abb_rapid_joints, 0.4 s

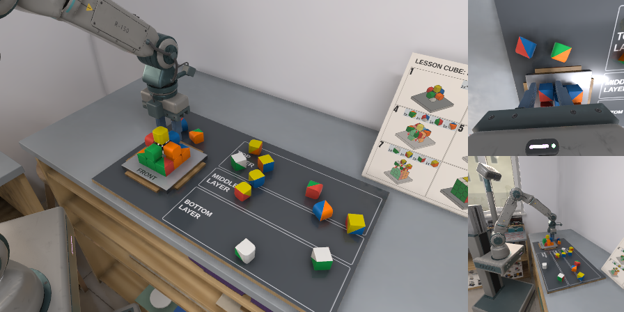R joints -43 25 -8 106 5 50 -1, 450 287 837, 0 0 -100, 55 -84 0, 39. Torso joints 377. Camera 325 -405 1351, 31 70 -65, 92 -40 1
MoveAbsJ [-43.1,24.7,-8.5,105.8,4.6,49.6,-0.9], vmax, fine, tool0;
g_MoveTo 38.6;
Set_torso [377.5];

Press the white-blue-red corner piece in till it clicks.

MoveAbsJ [-43.2,25.7,-8.4,104.5,4.6,49.9,-0.6], vmax, fine, tool0;
g_MoveTo 43.5;
